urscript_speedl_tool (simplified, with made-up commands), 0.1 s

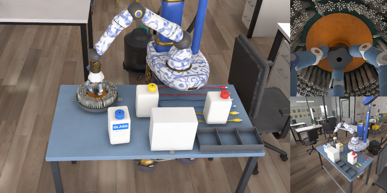R -219 1201 1496, 1 100 1, 100 -1 10, 34, tips 0 -25 146, 23 13 146, -21 11 146. Base. Camera 1272, 4 63 77, 100 -6 0

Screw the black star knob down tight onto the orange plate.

speedl(in_tool([0.000, 0.000, 0.000, 0.00, 0.00, 0.00]), a=5)
rq_move(222)
set_thumb([0.000, 0.010, 0.000])
set_index([-0.010, 0.000, -0.010])
set_middle([0.021, -0.010, -0.010])
set_base([0.000, 0.000, 0.00])
